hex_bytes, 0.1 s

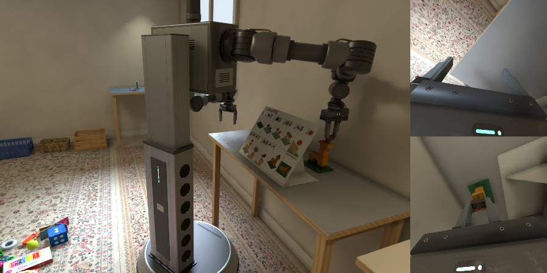R 585 366 1127, 0 100 0, -98 0 -22, 30. L 160 463 1722, 0 100 0, 75 0 -66, 110. Base. Camera 551, 0 32 95, 100 -1 0

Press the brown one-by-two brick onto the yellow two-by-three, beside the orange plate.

7E47FF8327FD8037C1FFF800800800800800800000800800800
